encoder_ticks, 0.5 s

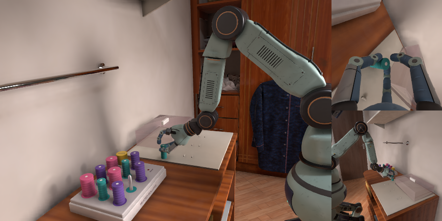R joints 6 30 130 -8 -47 63, 531 -38 69, 83 0 -56, 28 -87 41, 23, tips 0 -20 146, 16 9 145, -17 11 146. Torso joints 149. Base. Camera 104 786 486, 42 -87 -27, -91 -42 -7
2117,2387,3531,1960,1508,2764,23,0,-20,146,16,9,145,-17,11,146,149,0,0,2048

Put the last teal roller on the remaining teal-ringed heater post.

2119,2277,3547,1943,1602,2785,9,0,-18,145,16,9,145,-16,7,144,149,0,0,2048
